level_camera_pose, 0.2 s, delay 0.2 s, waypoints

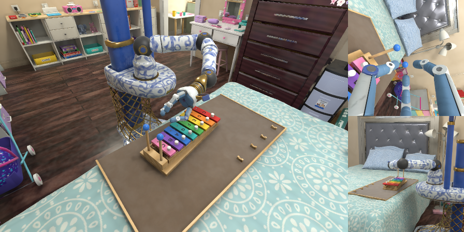R -16 378 467, -66 18 -73, -66 -60 45, 35, tips 0 -26 146, 23 13 146, -22 13 146. Base. Camera 597, 1 64 77, 100 -1 0
R496594367434518427434440545035t500500500i500500500m500500500 B500500500

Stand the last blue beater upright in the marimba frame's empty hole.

R502579374434518427435439545035i500499500
